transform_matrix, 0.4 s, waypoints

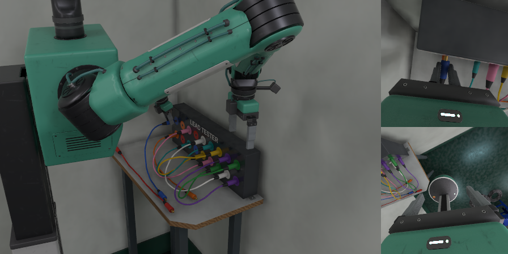R 485 -109 1222, 0 0 -100, 0 -100 0, 110. L 480 665 939, 33 7 -94, 22 -97 0, 19. Base. Camera 20 -1059 1738, 28 86 -42, 95 -31 0
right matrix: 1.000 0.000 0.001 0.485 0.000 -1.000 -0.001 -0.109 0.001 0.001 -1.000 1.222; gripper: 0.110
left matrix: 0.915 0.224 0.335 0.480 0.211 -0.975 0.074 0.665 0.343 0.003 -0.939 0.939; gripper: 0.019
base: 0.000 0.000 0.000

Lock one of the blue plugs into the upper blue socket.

right matrix: 1.000 0.000 -0.001 0.490 0.000 -1.000 0.000 -0.107 -0.001 0.000 -1.000 1.220
left matrix: 0.900 0.222 0.376 0.481 0.206 -0.975 0.084 0.666 0.385 0.002 -0.923 0.940; gripper: 0.000
base: 0.001 0.000 -0.002
